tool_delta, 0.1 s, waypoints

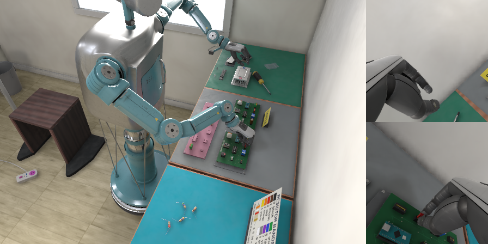R 284 999 830, 10 99 -6, 87 -11 -48, 0, tips 14 42 123, 17 53 126, 7 45 63. L 329 858 1278, 53 80 -30, -69 60 39, 7, tips 15 -31 124, 15 -63 125, 6 -44 74. Base. Camera 1020, 0 72 70, 100 0 0

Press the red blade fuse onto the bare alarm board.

R499500502501500500500t504530484i507466481m500500500 L500499501500500500501t500499500i500500500m500500500 B500501500
